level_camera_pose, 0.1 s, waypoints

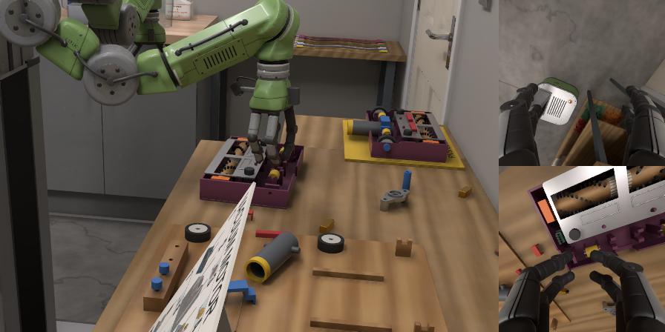R 63 432 1233, 4 100 -5, 47 2 88, 24, tips 18 -20 147, 18 20 146, -18 20 146, -18 -20 147. L -267 439 1897, 0 100 0, 96 0 29, 126, tips 18 74 147, 18 -74 147, -18 -74 147, -18 74 147. Base. Camera 524, 1 35 94, 100 -4 0
R516608558504600495547502588024t500500500i500500500m500500500r500500500 L433610724500600500596500529126t500500500i500500500m500500500r500500500 B500500500

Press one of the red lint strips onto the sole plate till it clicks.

R515608548503600495538503592024t501499500i500501500 L433610724500600501596500529126
